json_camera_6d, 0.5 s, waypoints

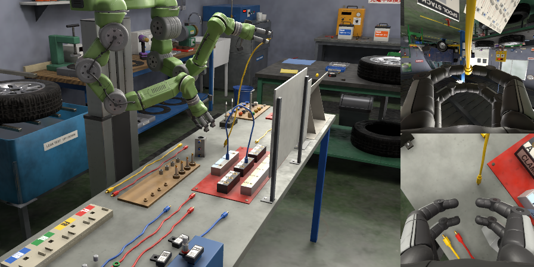R 31 -25 1940, 40 77 50, 48 29 -83, 27, tips 18 -22 131, 18 22 131, -18 22 131, -18 -21 131. L 311 -433 1890, 93 16 33, -27 -32 91, 9, tips 19 14 130, 18 -12 130, -18 -6 129, -18 5 129. Base. Camera 720, 1 -94 -34
{"right": {"position": [0.031, -0.025, 1.940], "rotation": [0.782, -0.569, 0.256, 0.482, 0.291, -0.827], "gripper": 0.027, "thumb": [0.018, -0.022, 0.131], "index": [0.018, 0.022, 0.131], "middle": [-0.018, 0.022, 0.131], "ring": [-0.018, -0.021, 0.131]}, "left": {"position": [0.311, -0.433, 1.890], "rotation": [-0.254, 0.932, 0.259, -0.266, -0.325, 0.908], "gripper": 0.009, "thumb": [0.019, 0.014, 0.130], "index": [0.018, -0.012, 0.130], "middle": [-0.018, -0.006, 0.129], "ring": [-0.018, 0.005, 0.129]}, "base": [0.000, 0.000, 0.000]}

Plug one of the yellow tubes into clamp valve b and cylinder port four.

{"right": {"position": [0.030, -0.026, 1.940], "rotation": [0.782, -0.568, 0.256, 0.482, 0.291, -0.827], "gripper": 0.027, "thumb": [0.018, -0.022, 0.130], "index": [0.018, 0.021, 0.131], "middle": [-0.018, 0.023, 0.131], "ring": [-0.018, -0.021, 0.131]}, "left": {"position": [0.311, -0.434, 1.890], "rotation": [-0.255, 0.932, 0.258, -0.266, -0.325, 0.908], "gripper": 0.000, "thumb": [0.019, 0.005, 0.125], "index": [0.019, 0.001, 0.122], "middle": [-0.018, 0.005, 0.122], "ring": [-0.018, -0.007, 0.121]}, "base": [0.000, 0.000, 0.000]}
